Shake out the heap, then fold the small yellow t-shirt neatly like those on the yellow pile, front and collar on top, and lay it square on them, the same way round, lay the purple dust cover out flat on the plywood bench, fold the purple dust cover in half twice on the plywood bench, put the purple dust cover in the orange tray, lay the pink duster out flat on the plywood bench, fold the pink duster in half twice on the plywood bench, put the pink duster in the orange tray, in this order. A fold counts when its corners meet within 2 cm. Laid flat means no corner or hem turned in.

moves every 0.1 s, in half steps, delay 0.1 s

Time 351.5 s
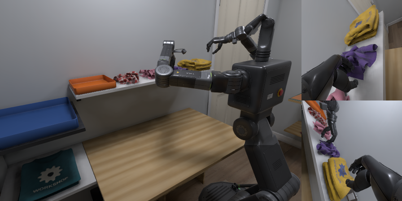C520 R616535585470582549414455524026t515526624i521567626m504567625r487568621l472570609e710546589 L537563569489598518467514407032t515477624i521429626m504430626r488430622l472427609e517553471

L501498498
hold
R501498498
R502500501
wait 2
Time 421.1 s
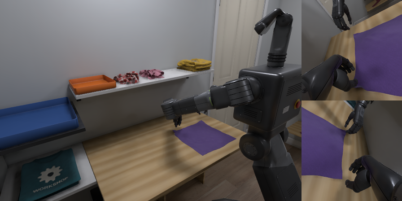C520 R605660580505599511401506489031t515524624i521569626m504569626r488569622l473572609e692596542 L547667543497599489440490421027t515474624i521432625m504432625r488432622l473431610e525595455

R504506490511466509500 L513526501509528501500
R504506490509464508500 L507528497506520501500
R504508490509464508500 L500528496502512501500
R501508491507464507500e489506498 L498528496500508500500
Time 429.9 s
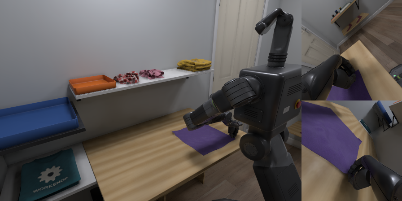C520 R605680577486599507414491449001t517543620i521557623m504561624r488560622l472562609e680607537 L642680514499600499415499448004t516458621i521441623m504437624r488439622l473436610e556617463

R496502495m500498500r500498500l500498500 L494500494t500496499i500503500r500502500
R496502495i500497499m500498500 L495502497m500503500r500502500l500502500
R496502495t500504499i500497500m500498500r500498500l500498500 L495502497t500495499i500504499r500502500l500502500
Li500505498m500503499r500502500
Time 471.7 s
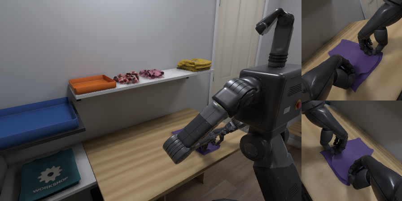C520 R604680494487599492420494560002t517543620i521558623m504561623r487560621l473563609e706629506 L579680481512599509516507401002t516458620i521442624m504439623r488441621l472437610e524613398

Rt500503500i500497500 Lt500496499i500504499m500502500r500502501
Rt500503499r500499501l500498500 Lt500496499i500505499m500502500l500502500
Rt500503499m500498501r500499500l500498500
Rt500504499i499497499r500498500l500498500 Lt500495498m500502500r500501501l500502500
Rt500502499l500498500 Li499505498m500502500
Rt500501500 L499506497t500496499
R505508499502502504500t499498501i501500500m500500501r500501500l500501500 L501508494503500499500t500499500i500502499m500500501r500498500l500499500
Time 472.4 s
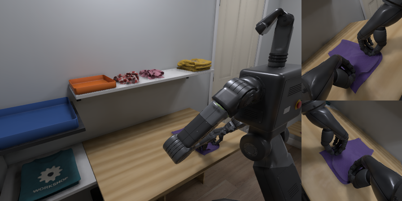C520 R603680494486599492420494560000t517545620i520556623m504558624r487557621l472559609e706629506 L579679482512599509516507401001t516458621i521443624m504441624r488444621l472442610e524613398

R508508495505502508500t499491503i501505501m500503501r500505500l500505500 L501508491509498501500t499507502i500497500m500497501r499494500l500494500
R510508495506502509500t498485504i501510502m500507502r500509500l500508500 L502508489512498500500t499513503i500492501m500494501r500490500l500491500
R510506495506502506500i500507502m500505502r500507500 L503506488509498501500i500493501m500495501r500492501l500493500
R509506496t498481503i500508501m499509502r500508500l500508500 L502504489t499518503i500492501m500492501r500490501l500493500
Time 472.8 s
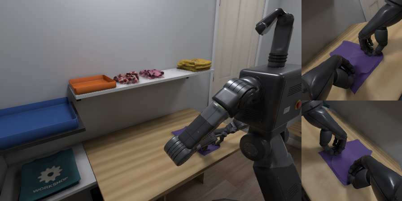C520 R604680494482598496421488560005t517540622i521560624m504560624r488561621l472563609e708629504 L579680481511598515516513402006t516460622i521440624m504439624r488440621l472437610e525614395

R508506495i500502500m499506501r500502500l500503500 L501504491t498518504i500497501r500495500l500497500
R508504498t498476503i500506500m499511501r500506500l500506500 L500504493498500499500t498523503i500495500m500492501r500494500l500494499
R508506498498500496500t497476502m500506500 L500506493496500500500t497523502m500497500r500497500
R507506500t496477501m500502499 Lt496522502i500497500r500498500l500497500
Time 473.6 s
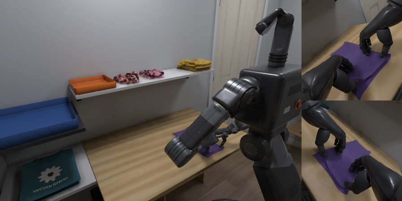C520 R605679493481598496422487561036t518521624i521571626m504571625r487571621l472573609e709629503 L580678479512598516517514402035t518479624i521430625m504429625r488429621l472427609e525613393

Rt498517497i499492498m501497499 Lt492511501
Rt498515497i499493498m500497499r500497500l500497500 Lt492510501
R500498504t498507498i500497499r500499500l500499500 L495506497t492515499i500495500m500495500r500495500l500494500
R500482504500498500500t498495501i500504501m500502500r500504501l500504500 L495496497t492515499
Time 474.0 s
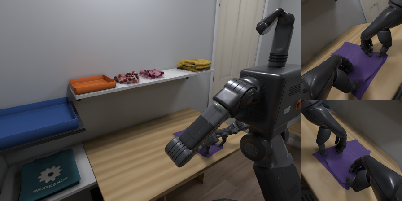C520 R606680492481598496422488561016t518535622i520563624m504568625r487566621l472568609e709629503 L580678479512598516517514402037t517481625i521430625m504429625r488429621l472427609e525613393

R499474502501498498500t498485503i501511502m500506501r500509501l500509500 L496488495498502503500
R500480500503494495500t498483503i500513502m500508501r500510500l500510500 L498488496497506505500t496506499i500498500
R502490497504492493500t499487502l500507500 L500492496496508507500t503494500
R506494494504492493500 L500494493496508507500t505488501
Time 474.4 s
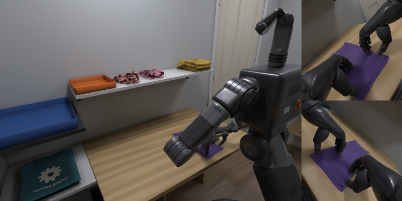C520 R606676492483599497420488559033t515524624i521571625m504573625r487573622l472575609e709629504 L580677478510599514515512402056t509495624i521425625m504424625r488424622l472422609e524612393

R507494493504492493500 L500496488493508507500t506489501
R511496490505492491500 L500498484493508507500t503493500
R510498492504492493500 L499498486496508507500
hold
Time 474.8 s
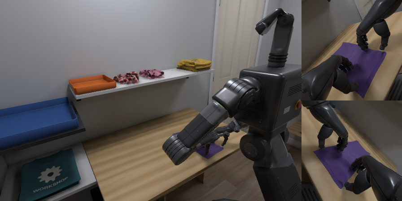C520 R607675491488599500416490554043t515518624i521576626m504576625r487576621l472578609e708629505 L579676476506599509509509401045t514484625i521424625m504424625r488424622l472422609e523611394

hold
hold
R497496493r500501500l500501500 L505494491m500499500r500499500
R498492485 L511490481498500499500
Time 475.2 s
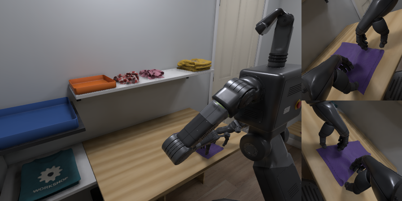C520 R608675490490599500415491552043t515518624i521576626m504576625r487576621l472578609e708628505 L579676475504600509507509401043t515483624i521424625m504424625r488424622l472422609e522610393

R498492480499502497500 L515490476
R500498484 L514496478
R503506488 L512506480
R505512491 L510512483
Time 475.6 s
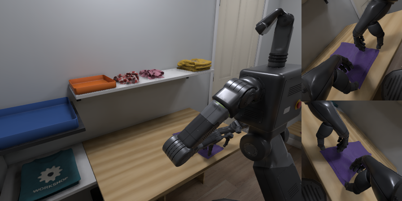C520 R608674486491600500416492553043t515518624i521576626m504576625r487577621l472579609e707630503 L582675470505600508507508401044t515483624i521424625m504423625r488423622l472421609e523610391

R505510496 L508510491
L504504498
hold
hold
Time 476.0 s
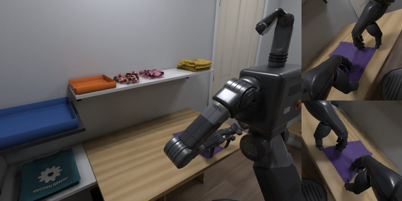C520 R609676485491600500416492553043t515518624i521576626m504576625r487577621l472579609e708630502 L583676467505600508507508401044t515483624i521424625m504423625r488423622l472422609e524611389

hold
hold
hold
L498500503
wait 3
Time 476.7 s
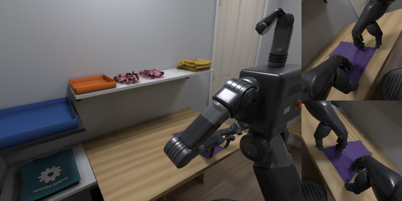C520 R608676485491600500416492553043t515518624i521576626m504576625r487577621l472579609e708630502 L583676468505600508507508401044t515483624i521424625m504423625r488423622l472421609e524611389

R499504502 L501504503
R499512502 L501510503
R499520502 L501516503
R501522503 L499518502
R501518503 L499518502
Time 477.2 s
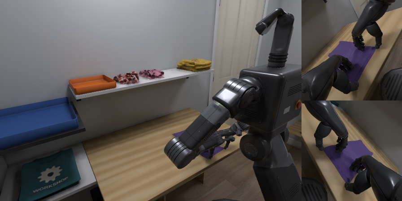C520 R608678485491600500416492553043t515518624i521576626m504576625r487577621l472579609e708631501 L583678468505600508507508401044t515483624i521424625m504423625r488423622l472421609e525611389

R502514501 L500514500
R501512503 L499512502t501500501
R501508503500500500500 L497508501500498500500
R501506503t501499501 L497506501t502500501
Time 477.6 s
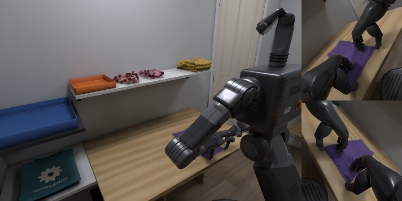C520 R608679485491600500415493553043t514518624i521576626m504576625r487577621l472579609e708631501 L583679468505600508506507400044t514482624i521424625m504423625r488423622l472422609e525612389

hold
R501504503t501499501 L500504500
Lt502500500
R501506503t501502500i500497500m500499500r500495500l500495500 L499504502t501498500i500501500r500505500l500504500
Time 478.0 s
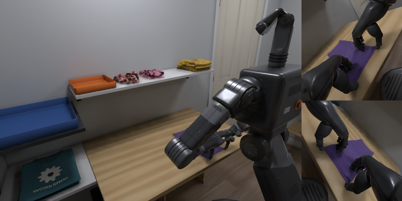C520 R608679485491600499415493553043t514518625i521576626m504576625r487577621l472579609e708631501 L583679468505600507507507401044t514482624i521424625m504423625r488423622l472421609e525612389

R498506503t501507499i500495499m500498500r500492500l500492500 L500506504502500501500t501493499i500504499m500502500r500506500l500506500
R497506505501500503500t501512498i500493499m500497499 L499506506t501488498i500507499m500503499
R494506506502500504500t502519496i500491498m500495499r500496500l500496500 L499506509504500500500t502482497i500508499m500504499
R496504507t501515497r500498500l500498500 L498504511t501486498r500502500l500502500
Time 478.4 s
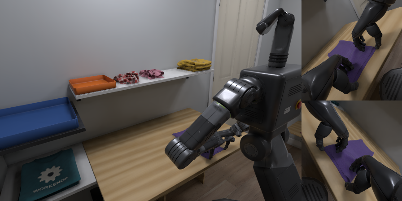C520 R608679485491600499415493553037t515521624i521571625m504574625r487570621l472572609e708631501 L583679468505600508507507401038t514480624i521428625m504425625r488429621l472427609e525612389

R494502506502500504500t501512497i500494498m500495499r500497500l500497500 L499502509504500500500t501488498i500506499m500505500r500503500l500503500
R494502506502500504500t500507498i500495499m500495499r500496500l500496500 L498502508t500492498i500506499m500505500r500505500l500504500
R495504504502500504500t500505499i500496500m500496500r500496500l500496500 L499502506504500500500t500493498i500506499m500506500r500505500l500505500
R498506503502500504500t500504500i500496500m500497500r500497500l500497500 L500504504t500495499i500505500m500505500r500505500l500505500
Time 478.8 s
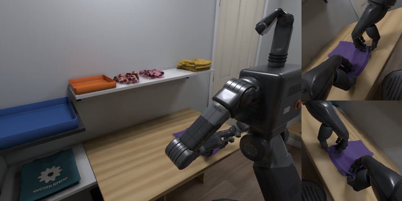C520 R607680486489599501416490553014t517537621i521563623m504568624r487567621l472569609e708631501 L583680470505599510507510401015t516463621i521436624m504430624r488432621l472430610e526612389

R499508502t500504500m500497500r500497500l500497500 L501506503t500496500i500504500m500504500
R501508503i500497500m500497500r500497500l500497500 Lt500498500m500504500r500503500l500503500
Rt499500500i500498500r500497500l500497500 Lt500501501r500503500l500503500
Rt499497502i500499501m500499501r500497500l500497500 Lt500504501i500500501r500503500l500503500
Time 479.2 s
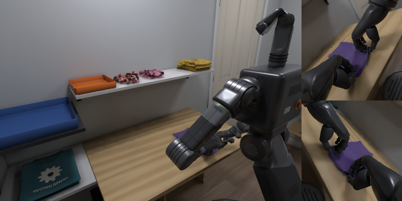C520 R606680487486599502416487552008t517540621i521560624m504565624r487562621l472564609e708631500 L583680470504599513507512401006t516459621i521441624m504435624r488437622l472435610e526613389

Rt499495502i500500501 Lt499505502i500499501r500503500l500503500
Rt499494502i500501501r500498500 Lt499506503i500498501m500501501
Rr500498500l500498500 Lt499507503r500502500
Rt498494502 Lr500502500l501501500
Rt498494502 Lm500501500r500502500l500502500
R503508502t498497501i500499500m500499500 L500506500500500500500l500501500
R500506504500502500500t499498501 L499506502502500501500t499508502i500499500r500499500l500498500
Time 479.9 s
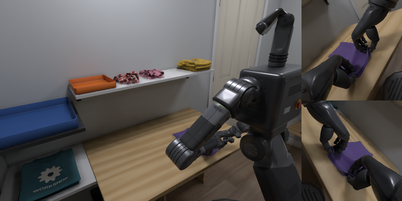C520 R606680487486599502416487552009t517538622i521560625m504564624r487558621l472560609e708631500 L583680471505599513507512401007t516460622i521439625m504437625r488442622l472440610e526613389

R497506505502502501500t499502500i500497499m500497500 L500504504504498500500t499506502i500501500m500503500r500497500
R497504505504500505500t500508497i500495498m500496499 L499504506504498500500t500502501m499500500r500501500l500500499
R496504507504500505500t500510497i500495498 L499504506504500500500t500494499i500505499m500501500r500501500l500502500
R497504505504500505500i500495498m500497499r500499500l500499500 L498504508506500501500t501488496i500508497m500502499r500502500
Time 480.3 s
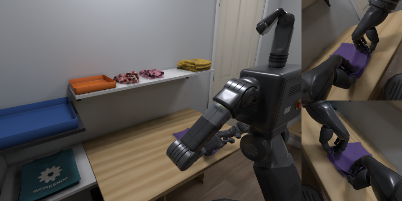C520 R605680487484599504416484553005t516540621i521558624m504561624r487558621l472560609e708631500 L583679471504599516508515401008t516462622i521440625m504438625r488441622l472439609e526613388

R497504505503500507500 L499504506507500500500i500507498r500501500
Ri499494499 L500502504507500500500m500503499r500502500l500502500
R500504504502502504500t501507498r500499500l500499500
Lm500503499
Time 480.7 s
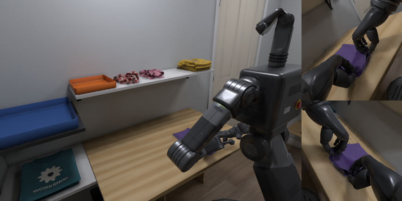C520 R605680488480598506417480552003t516541621i521558624m504561624r487557621l472559609e709631499 L583680472504598520508520402001t516457621i521443624m504439624r488443622l472441609e527613387

Rt501508498i500494498m500497500r500498500l500499500 L500502504i499506498
Ri500493498m500496500l500499500 Lt500492497
Rl500498500
R501504503t501509497m501496499r500499500 L499504502
Ri499492498m501495499r500499500 Lm500503499
Ri499492497l500499500 Lr500501500
Rm500495498r500499500
R501504503t501510496r500498500l500499500 L499502502
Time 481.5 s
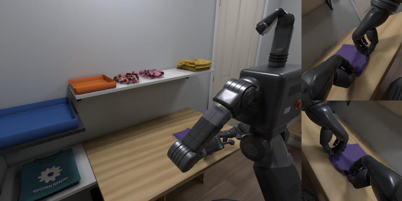C520 R604680488479598507418479553002t515541622i521557625m504559625r488554621l472556609e709631498 L583680472504598521507520402001t516457621i520443624m504439624r488444622l472442609e527613387

R500498504 L498496503
R500488504 L498486503
R499476506497500498500 L499474506498498499500
R498466508492502498500 L498464508498498496500l500501500
R495460511489502498500 L495462509495496492500
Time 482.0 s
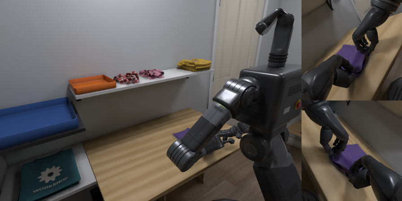C520 R604678488480598506417480553000t514542622i521556624m504558624r488553621l472555609e709631499 L582677473504598520508520402000t516457621i520442624m504441624r488444622l472442609e527613387

R494462513489502498500 L494464510494496491500
R495470511490502496500 L494468513493496493500t501492497
R495478511492502498500 L495478511494498494500
L496488507i500507498
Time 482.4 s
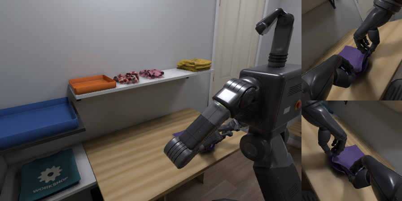C520 R604670490482598500418485555000t514542622i521556624m504558624r488553621l472555609e708630502 L582670474509598516512515402000t516457621i520442624m504441624r488444622l472443609e524610389

Lm500502500
hold
Lt501491497r500501500
Lm501502499l500501500
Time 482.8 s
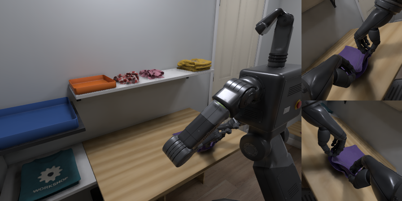C520 R603669490482598498418486556000t514542622i521556624m504558624r488553621l472555609e707630503 L581669475510598515512514402000t516457622i521443625m504441624r488444622l472443609e523609389

R497494505498502499500 L499494506i500507498
R494484510 L494484510498498499500m500503499r500501500
R489472519497502501500e486494519 L489472519498498496500i500508497
R485464528496504500500 L483462527496496495500t500490496
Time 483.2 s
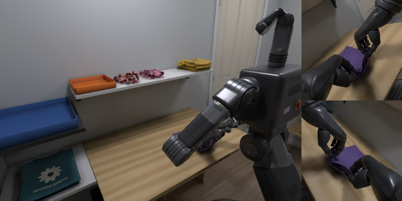C520 R602667491483598497419487557000t514542622i521556624m504558624r488553621l472555609e706630504 L580667476511598515513514402000t516457622i521443625m504442624r488445622l472444609e523609390

R481460535494504499500 L478458536496496495500
R477462538494504499500 L479460539496496495500
R476464539493506500500 L475466541494496494500
R475468541491506499500 L476470544494496494500e480484537
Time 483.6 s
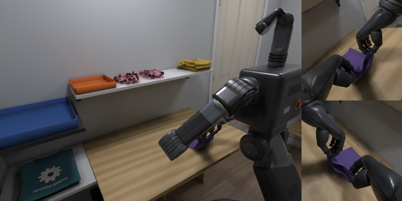C520 R598659498483598494420490560000t514542622i521556624m504558624r488553621l472555609e702629509 L576659482514598513516510402000t516457622i521443625m504442624r488446622l472444609e519606394

R476472544490506496500 L472472546494494494500
R474474547490506496500 L471474548493494493500
R473480549489506498500 L468482548493494493500
R473490549489506498500e473486528 L470490550494494491500
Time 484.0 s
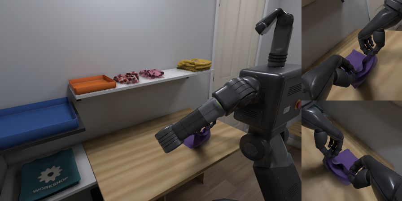C520 R593654507484598488423495564000t514542622i521556624m504558624r488553621l472555609e695627514 L570654492518598508520505402000t516457622i521443625m504442624r488446622l472444609e516603402

R473496549490506496500 L470496550494494491500
R472500551490508496500 L469498551493492493500
R472502551489508498500 L469500551493492493500
R473502549489508498500 L470500550493492493500
